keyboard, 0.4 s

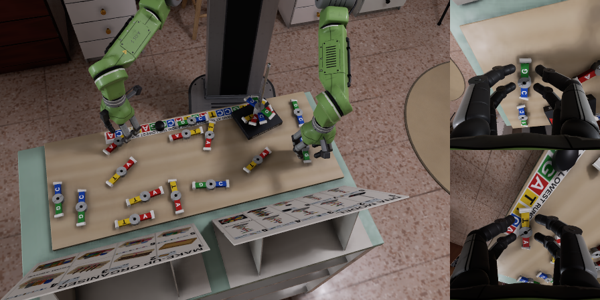R -252 1011 635, -3 100 -3, 78 0 -63, 32, tips 18 -24 146, 18 24 146, -18 24 147, -18 -24 147. L 314 1012 587, 0 100 4, -100 0 -8, 32, tips 18 24 147, 18 -23 146, -18 -24 147, -18 24 147. Base. Camera 1063, 5 87 50, 100 -6 0

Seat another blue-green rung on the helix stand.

L> f19 s1
